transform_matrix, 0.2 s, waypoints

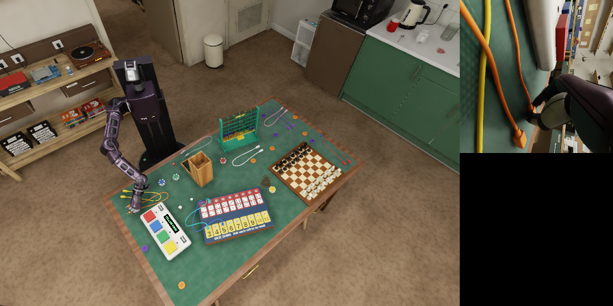R 671 -211 12, 8 -69 -72, 99 11 1, 1, tips 13 30 104, 14 49 106, 5 37 59, -8 34 53, -18 33 48. Base. Camera 1446 153 1472, -56 18 -81, 30 95 0
matrix: -0.071 0.994 0.078 0.671 0.715 0.105 -0.692 -0.211 -0.696 0.007 -0.718 0.012; gripper: 0.001; thumb: 0.013 0.030 0.104; index: 0.014 0.049 0.106; middle: 0.005 0.037 0.059; ring: -0.008 0.034 0.053; little: -0.018 0.033 0.048
base: 0.000 0.000 0.000

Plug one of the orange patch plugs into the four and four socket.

matrix: -0.074 0.994 0.076 0.671 0.716 0.106 -0.691 -0.211 -0.695 0.003 -0.719 0.010; gripper: 0.000; thumb: 0.014 0.043 0.100; index: 0.016 0.034 0.100; middle: 0.005 0.037 0.056; ring: -0.008 0.034 0.051; little: -0.017 0.033 0.046
